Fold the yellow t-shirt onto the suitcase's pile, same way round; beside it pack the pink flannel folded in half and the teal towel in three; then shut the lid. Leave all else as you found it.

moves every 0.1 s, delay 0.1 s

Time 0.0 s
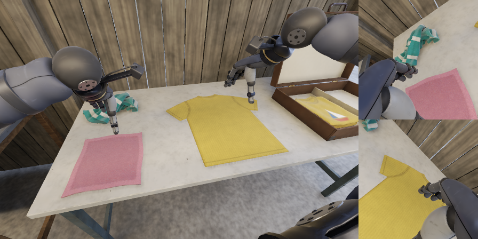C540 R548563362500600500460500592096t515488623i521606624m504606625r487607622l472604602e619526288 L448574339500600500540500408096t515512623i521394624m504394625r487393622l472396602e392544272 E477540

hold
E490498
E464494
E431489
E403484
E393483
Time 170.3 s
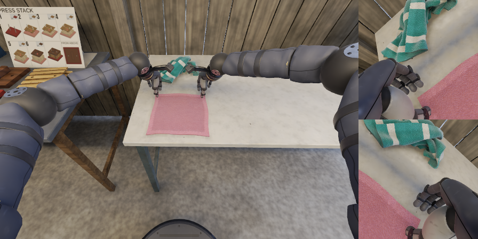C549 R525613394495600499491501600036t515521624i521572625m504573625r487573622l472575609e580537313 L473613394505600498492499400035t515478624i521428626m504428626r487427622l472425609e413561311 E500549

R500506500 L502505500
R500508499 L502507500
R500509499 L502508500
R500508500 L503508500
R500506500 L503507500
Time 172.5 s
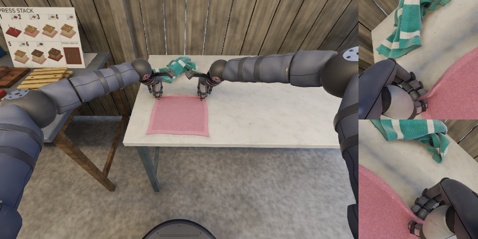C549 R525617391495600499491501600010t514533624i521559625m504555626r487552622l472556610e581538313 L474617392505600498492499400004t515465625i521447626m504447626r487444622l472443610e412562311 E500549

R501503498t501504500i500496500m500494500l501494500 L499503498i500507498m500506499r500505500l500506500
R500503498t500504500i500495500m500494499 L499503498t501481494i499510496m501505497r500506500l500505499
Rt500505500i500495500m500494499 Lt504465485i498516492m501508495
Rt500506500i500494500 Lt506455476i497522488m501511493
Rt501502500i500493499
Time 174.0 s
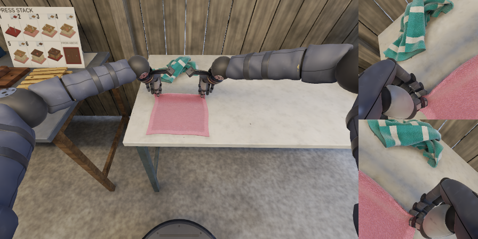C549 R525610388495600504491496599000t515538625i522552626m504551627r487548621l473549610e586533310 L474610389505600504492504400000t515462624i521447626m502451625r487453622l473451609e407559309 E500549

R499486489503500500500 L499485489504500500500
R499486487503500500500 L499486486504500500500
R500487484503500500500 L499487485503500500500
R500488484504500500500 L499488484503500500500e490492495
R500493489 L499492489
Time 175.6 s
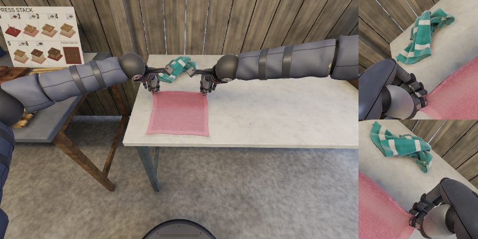C549 R525601379494599512491487599000t515538625i522552626m504551627r487548621l473549610e592528305 L473600380505599512492513401000t516462624i522447626m502451625r487453622l473451609e400555305 E500549

R500498497 L500498497
R500495490502500500500 L499495489502500500500
R499492482504500500500e507493494 L499492482504500500500
R499492479504501500500e508492493 L499493479504500500500
R499494479504501500500e508495493 L499495479503500500500
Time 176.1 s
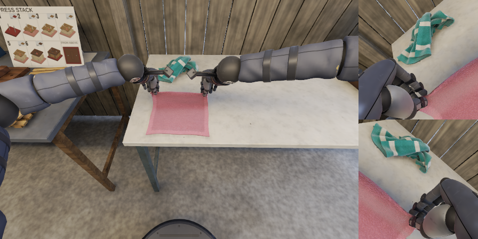C549 R524599373494599516491484598000t515538625i522553626m504551627r487548621l473549610e595526303 L473598375505599516492517402000t516462624i522447626m502451625r487453622l473451609e397555303 E500549

R499497479503500500500 L498497479503500500500i497526487
R499498478503500500500 L499498479504500500500
R499499478504500500500 L499499478504500500500
R499501478504500500500 L499501478503500500500
R499503479503500500500 L498503479503500501500
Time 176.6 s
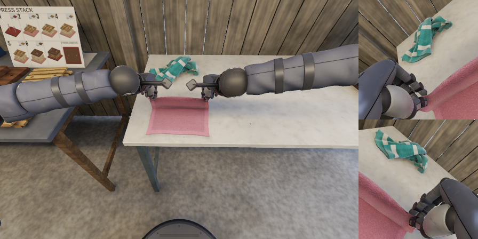C549 R524597361494597524492476597000t515538625i522553626m504551627r487548621l473549610e600526300 L473597362506597524492524403000t515462624i521447626m502451625r487453622l473451609e391556299 E500549

R499505479503500500500e503501499 L499505480503500501500m503511494e494502496
R499507480503500500500 L499506481503500500500e495503495
R499507481504500499500 L499507481504500500500e495505495
R499509482504500499500 L499510482504500500500e495507495
R499511483503500500500 L499511483503500500500
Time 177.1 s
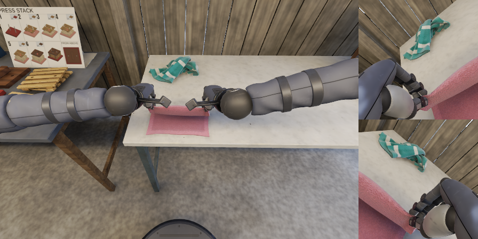C549 R524601350495595531492469595000t515538625i522553626m504551627r487548621l473549610e601528300 L472600352505595531492531405000t517462624i522447626m507450625r487453622l473451609e388559296 E500549

R499512485503500500500 L499511485503500500500
R500512486503500500500 L500512486503500500500
R500513487504500500500 L500513488504499500500
R500515489504500500500 L500515490504499500500
R499516492503500500500 L500516492503500500500
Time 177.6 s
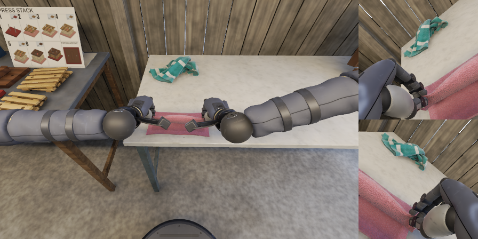C549 R523607344495593537492463593000t515538624i522553626m504551627r487548621l473549610e600536303 L472606345505593536493537407000t517462624i522447626m508450625r487453622l473451609e387565294 E500549

R499516494503500500500e499522505 L500515494503500500500
R500516495504500500500e499525504 L499516495504500500500
R500513497503500500500e499519503 L500514497503500500500
R500507499502500500500 L500507499502500500500
R500502500
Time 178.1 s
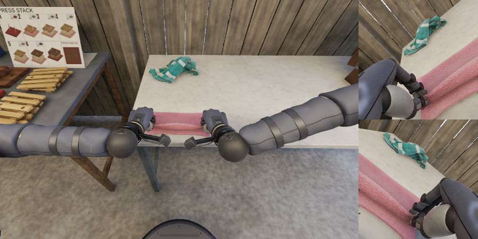C549 R523614341494590542492457590000t515538624i522553626m504551627r487548621l473549610e600545305 L472614343505591542493542410000t517462624i522447626m508450625r487453622l473451609e387570293 E500549

hold
L500500500
R500501500499500500500t505538479i497477489m501485492r500501501l499501500 L500500500499500500500t504462479i497524488m497511494r500499500l500499501
R500501500496500500500t503521490i499491495m500497496r500509502l498507501 L500500500496500500500t501479490i498509496m497501497r500491501l498492502
R501500501494500500500t500496498i499511500m500511498r500521502l498521501 L500500500494500500500t499505499i499490499m498484500r500483501l498481501
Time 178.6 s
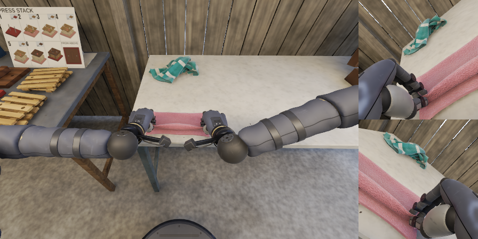C549 R523615341495592539492461592000t515539624i522554626m503552626r487552623l471553610e600545305 L472614343505592539493539408000t516462624i521445626m504449625r487448622l471447610e387570293 E500549

R501500500494500500500t500482500i499518500m501522499r500522501l499526500 L500500500494500500500t499518500i500481499m500479501r499477500l499478500
R501500499494500500500t499478501i499519499m501521499r501514499l501518499 L500500499494500500500t499521501i500480499m500483500r500482500l501485499
R500500498493500500500i500514499r501508498l502507499 L500499498494501500500t499516501i500487500m500488500r501489499l501492499e500491502
R500499498493500500500t500494500i500505499m500504499r500504499l501503499 L500499497494501500500t500505500i500496500m500495500l502495499
R500499497494500500500m499500500 L500500497493500500500
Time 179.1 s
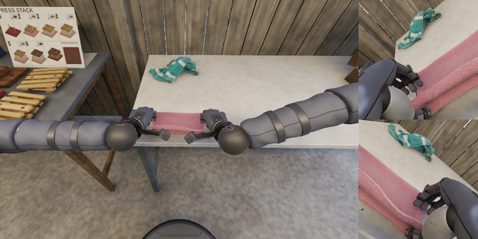C549 R523614340495596528492471595040t515519624i521574625m504574625r488572622l472574610e602541303 L472614342505595529492530405039t515481624i521426625m504427625r488427622l472427609e387566294 E500549

R501500497494500500500t500501500i500499500m500499500e501492498 L500500497493500500500i500501500
R500500496494499500500 L500500496494500500500l500499500
R500500495494499500500 L499500495494500500500
R500500493494500500500 L499500494494500500500
R500500492493500500500 L499500493494500500500
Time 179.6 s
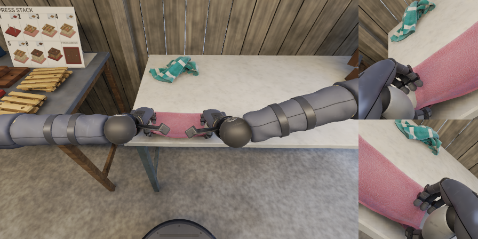C549 R524615337494598518491482598038t515520624i521573625m504574625r487573622l472576609e602538302 L472614339506598517492518402038t515480624i521427625m504426626r488426622l473424609e387564294 E500549

R500500491493500500500 L499500491493500501500
R501500490494500500500 L499500489493500501500
R501501489494500500500 L500501488494501500500
R500498491495500500500 L500498490495500500500
R500490495e500488497 L500490495497500500500
